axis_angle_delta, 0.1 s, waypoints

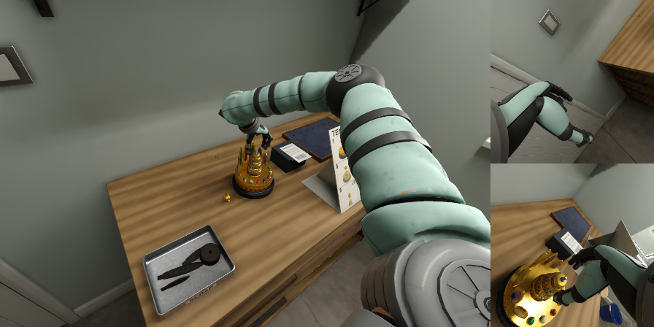R 564 -442 176, 1 0 -100, 0 -100 0, 55, tips 12 5 105, 20 72 105, 5 72 105. L 436 326 339, 0 0 -100, -99 17 0, 46, tips 13 1 104, 13 -80 105, 5 -37 62. Base. Head -35 35. Camera 114 -50 594, 61 -47 -63, -57 -82 5

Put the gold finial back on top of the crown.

right position: 0.6 0.8 4.0; rotation: -0.55 0.83 0.02 0.4; gripper: 5.6; thumb: 0.0 0.0 0.0; index: 0.0 0.1 0.0; middle: 0.0 0.1 0.0
left position: 0.0 0.0 0.0; rotation: -0.70 0.42 -0.58 0.2; gripper: 4.7; thumb: 0.0 0.0 0.0; index: 0.0 0.0 0.0; middle: 0.0 0.0 0.0
base: 0.0 0.0 0.0
head: 0.4 -0.1
